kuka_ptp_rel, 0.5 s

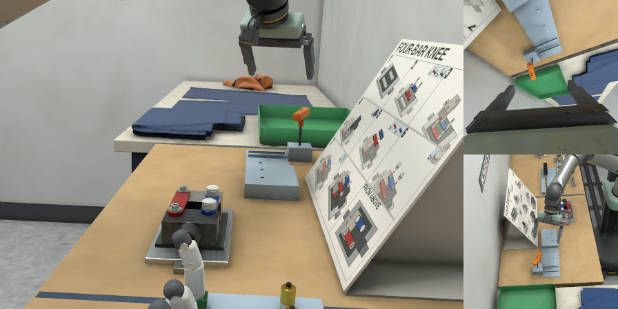R joints 78 54 61 64 -43 49 -6, 576 -531 195, 55 -22 -81, 36 93 -1, 110. Torso joints 405. Camera -444 -470 282, 97 3 -25, 4 -100 4

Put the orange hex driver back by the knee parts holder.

PTP_REL {A1 0.53, A2 -0.64, A3 0.18, A4 0.82, A5 0.27, A6 -0.08, A7 0.16}
